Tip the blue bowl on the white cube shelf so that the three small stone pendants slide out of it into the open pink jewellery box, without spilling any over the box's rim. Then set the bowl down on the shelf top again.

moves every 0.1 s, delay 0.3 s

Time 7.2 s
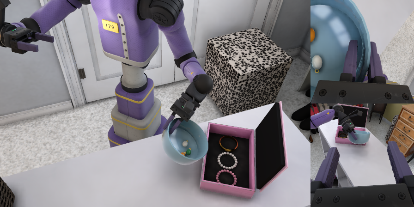C547 R423617417596507474477473407068e387643477 L509683392439560447421465551013e528672470

L519490493501489514500
L519491493501489514500
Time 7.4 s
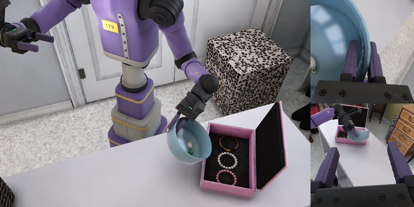C547 R423617417596507474477473407068e387643477 L512681391437554444422455544013e528672469

L520491493501489514500
L521490493500489514500
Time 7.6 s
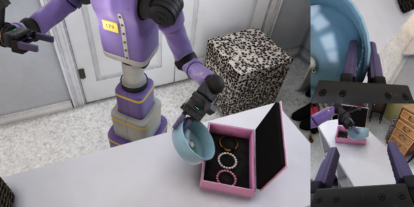C547 R423617417596507474477473407068e387643477 L517679389436548440424445536013e528672468

L521491494500489514500e496501491
L521492495499489514500
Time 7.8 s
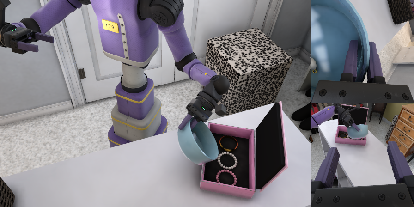C547 R423617417596507474477473407068e387643477 L521677387437542435429436529012e528672467

L521494496498489514500
L522496496498489515500
